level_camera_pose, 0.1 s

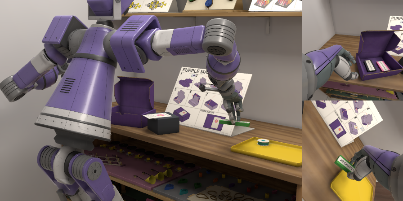R 333 408 1649, 22 97 -11, 45 0 89, 25, tips 15 25 124, 24 66 125, 6 66 125, -10 42 56. L -283 391 2082, 54 82 -21, -36 0 -93, 31, tips 15 -24 125, 24 -70 126, 6 -70 125, -10 -40 66. Base. Camera 524, 0 19 98, 100 0 0
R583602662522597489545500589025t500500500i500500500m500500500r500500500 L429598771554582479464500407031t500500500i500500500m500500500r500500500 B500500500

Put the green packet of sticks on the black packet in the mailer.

R574602671523597493528501596010t501513497i499494498m500494498 Li500499500
